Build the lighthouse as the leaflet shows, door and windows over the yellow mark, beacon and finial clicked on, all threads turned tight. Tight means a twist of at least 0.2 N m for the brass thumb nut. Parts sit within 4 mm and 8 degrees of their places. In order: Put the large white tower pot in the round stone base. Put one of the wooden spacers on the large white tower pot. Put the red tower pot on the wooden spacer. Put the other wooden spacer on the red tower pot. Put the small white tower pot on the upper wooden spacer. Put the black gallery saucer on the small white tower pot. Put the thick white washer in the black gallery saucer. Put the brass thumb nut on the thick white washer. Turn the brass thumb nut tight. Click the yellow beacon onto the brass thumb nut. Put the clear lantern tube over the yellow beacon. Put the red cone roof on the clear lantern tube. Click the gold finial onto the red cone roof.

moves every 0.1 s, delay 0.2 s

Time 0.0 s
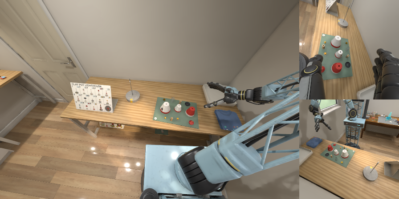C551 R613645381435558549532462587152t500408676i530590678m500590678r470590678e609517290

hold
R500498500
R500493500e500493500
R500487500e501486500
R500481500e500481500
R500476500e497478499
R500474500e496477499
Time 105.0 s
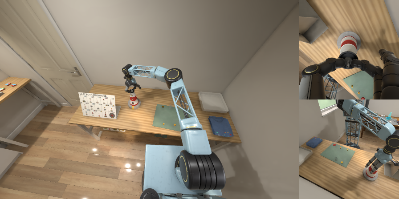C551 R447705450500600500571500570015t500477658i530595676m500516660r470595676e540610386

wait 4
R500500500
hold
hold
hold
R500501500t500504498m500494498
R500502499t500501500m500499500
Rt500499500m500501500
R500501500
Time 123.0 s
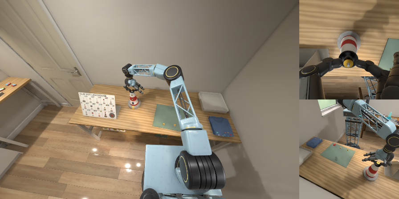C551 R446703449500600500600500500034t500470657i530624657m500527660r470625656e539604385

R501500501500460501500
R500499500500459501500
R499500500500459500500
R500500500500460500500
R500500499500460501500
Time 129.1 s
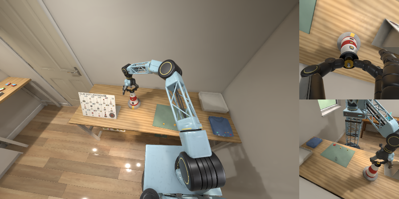C551 R446703449500600500400500497021t500476657i530595676m500520660r470594676e529590380

R501499499500521499500
hold
R501500499500501500500
hold
R501499500500500500500
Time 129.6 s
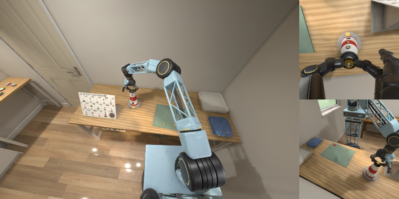C551 R446703449500600500404500529021t500476657i530595676m500521660r470594676e527588379

hold
hold
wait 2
R500500500500500500500
hold
hold
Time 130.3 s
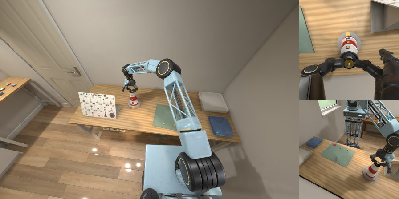C551 R446703449500600499405500530021t500476657i530595676m500521660r470594676e527589379

hold
R501499499500499500500t500502499m500494497
R501499499500498500500t500501500m500499500
Rt500499500m500501500
R500500499500498500500
R500500499500488500500t500499500
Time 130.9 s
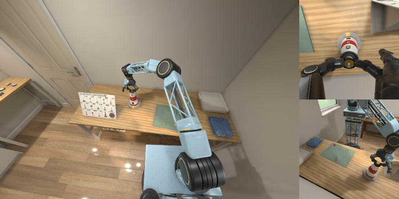C551 R446703449500600499404500528023t500476658i530595676m500522661r470594676e527589379

R500500499500476500500t500498500m500500499
R501500500500467501500t500495500i500504498m500505500r500504498e511510505
R501500500500461501500t500494500i500515492m500506499r500516492
R501500500500458500500i500519489m500504500r500520489
R500500500501457500500t500499500i500518489r500516490
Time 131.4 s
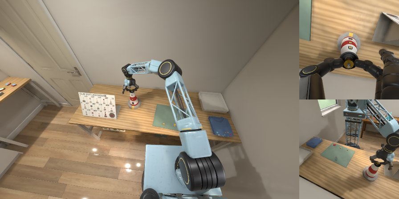C551 R446703449500600499402500481032t500471657i530600674m500526660r470600673e531592381

R499499500501458501500i500514489r500515490
R501500500500458501500i500510492
R501500500500458500500i500507494r500507494
R500500500500458500500
R500499500500458500500r500504496
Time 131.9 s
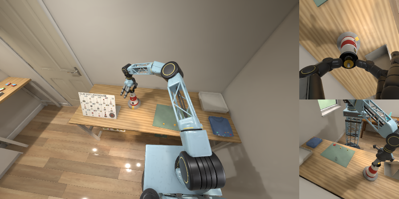C551 R446703449500600500446500416034t500470657i530623658m500528660r470622660e535597383

R501500500500458500500r500503497
R501500500500458500500r500503497
R500500500500458501500r500503497
R500500500500459501500r500503497
R501500500500459500500r500503497
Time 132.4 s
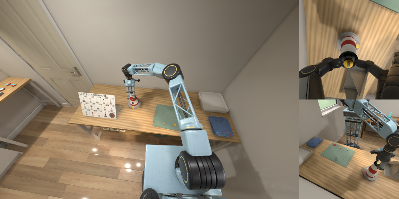C551 R446703449500600500523500403034t500470657i530624657m500528660r470619662e537601384

R500500500500459500500r500503497
R499500500500460501500r500503497
R500500500500460501500
R501500500500460501500r500505496
R500500500500460501500r500506495
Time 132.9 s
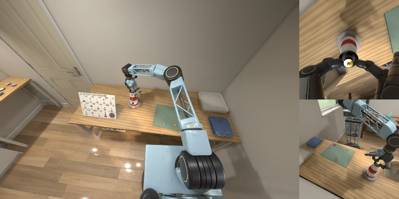C551 R446703449500600499584500446034t500470657i530624657m500528660r470616665e539605385

R500499500501460500500r500506495
R500500501501459500500r500505496
R500500500500459501500r500505496
R500500500500460501500r500504496
R500499500500460500500
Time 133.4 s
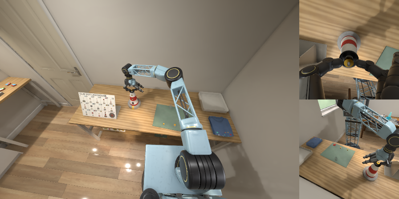C551 R447703449500600500598500520034t500470657i530624657m500528660r470622659e541609386

R500499499500460500500r500503497
R500500500500460500500r500505496
R500500500500459501500
R500500500500459501500r500503497
R500500500500460500500
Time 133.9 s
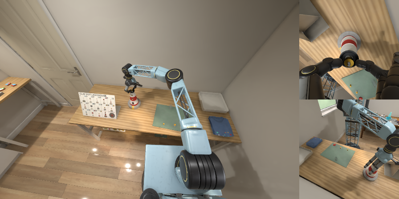C551 R446703449500600500556500583034t500470657i530624657m500528660r470624657e542612386

R500500500500460500500
R500500500500460500500
R501500500500460500500
R500500500500460501500e503509501
R500500499500463501500e505511501
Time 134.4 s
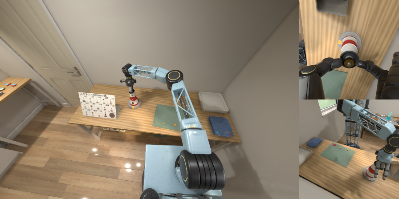C551 R446703449500600500483500599034t500470657i530624657m500528660r470625656e542614386

R500500500500468500500
R500499500500479500500
R500500499500492500500
hold
hold
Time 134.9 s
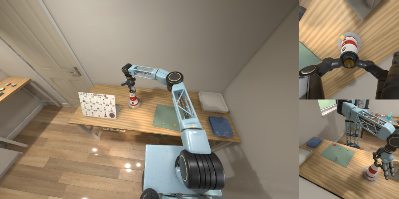C551 R446703449500600500439500579034t500470657i530624657m500528660r470625656e543617387

Rm500499500
Rt500504501m500496500
Rt500505501m500495500
Rm500495500
Rt500504500m500495500
R500500499500502500500m500499500
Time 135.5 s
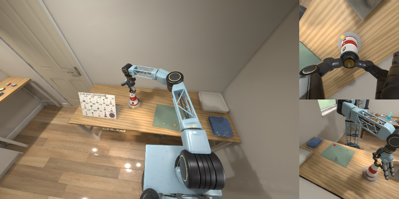C551 R446703449500600500440500580027t500474658i530624657m500524660r470625656e543617387

R500500499500512500500t500503500m500501500
R500500500500524500500t500499499m500497499r500499501
R500500500500533500500t500501498i500496504m500492497r500494505e495484499
R501500500500538499500t500503497i500493506m500489495r500493506e493476497
R501498500500540499500i500493506r500493506
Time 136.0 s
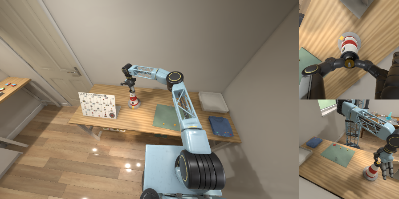C551 R446703449500600500461500592024t500475658i530624657m500523660r470625657e542614386

R501498500500540500500t500504498i500492506m500490496r500492506
R501499499500540500500i500492506r500492506
R501498499500540500500i500492506r500492506
R500498499500540500500i500492505r500492505
R501499499501541500500i500494504r500492505
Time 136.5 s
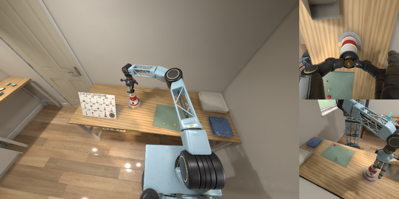C551 R446703449500600499535501594021t500476657i530613667m500521660r470613667e540609386

R501499499500541500500i500496503r500492504
R501499499500542500500t500505498i500495503r500492504
R501499499500542500500i500498501r500493503
R501498499500542499500i500501499r500493503
R501499499500542499500i500499500
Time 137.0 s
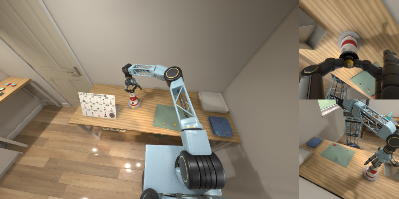C551 R446703449500600500591500542021t500476657i530603673m500520660r470600674e539605385

R500499499500542500500
R500498499500542500500i500496502m500492496
R501499499500542500500i500496502
R500499499500541499500
R500499499500541499500
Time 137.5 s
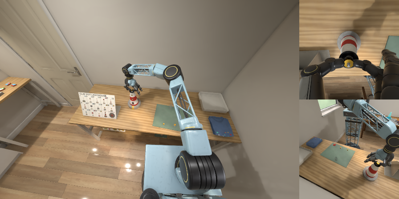C551 R446703449500600499593500464021t500476658i530601674m500520660r470595676e537601384

R500499499500542499500t500505498i500497501
R501499499500542500500
R501499499500542500500
R500499499500542499500i500498501
R500499499500542499500
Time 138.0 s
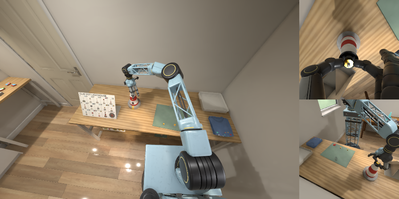C551 R447703449500600499540500408021t500476658i530596676m500520660r470595676e535597383

R500499499500542500500
R500499499500542500500
R500499499500542499500
R500499499500542499500
R500499499500542500500
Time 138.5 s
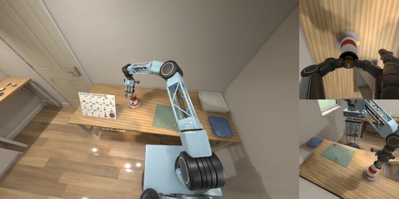C551 R446703449500600500462499408021t500476658i530595676m500520660r470595676e531592381

R501499500500542500500
R500499500500543499500
R500499500500544499500
R500499499500544500500
R500499499500541500500
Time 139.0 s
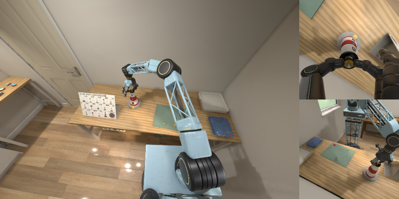C551 R446703449500600500407500464021t500476658i530595676m500520660r470595676e526588379

R500499500500535500500
R500498500500525500500e492493496
hold
R501499499500502500500
hold
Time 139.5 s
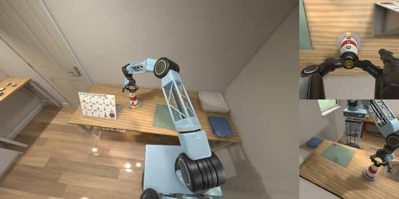C551 R446703449500600499403500525021t500476658i530595676m500520660r470595676e522585377

hold
Rt500502499m500495498
Rt500501500m500499500
Rt500499500m500501500
R500499499500498500500
R500499500500488500500t500498499m500500499
R500500500500476500500m500500499
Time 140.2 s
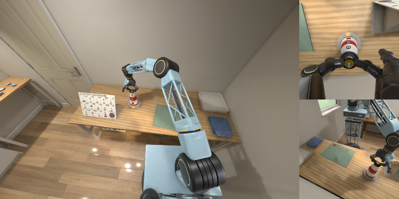C551 R446703449500600499403500524024t500475658i530595676m500523661r470595676e523584377

R501500500500466500500t500495500m500504499
R501500500501459501500t500494500i500515492m500506499r500514493
R501500500500457501500t500496500i500519489m500504500r500517491
R501500499500456500500t500499500i500518489r500517490e512512506
R500500500500456500500i500515489r500516489
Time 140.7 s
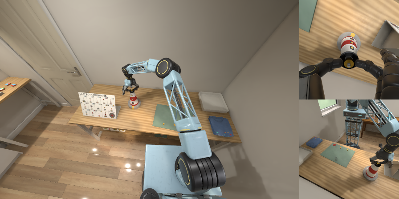C551 R446703449500600500408499461034t500470657i530607670m500527660r470606671e527588379

R500500500500457500500t500501501i500512491r500513490
R500499500500458501500r500509493
R501500500500459501500i500504496
R501500500500459500500r500502498
R500500500501458500500i500502498
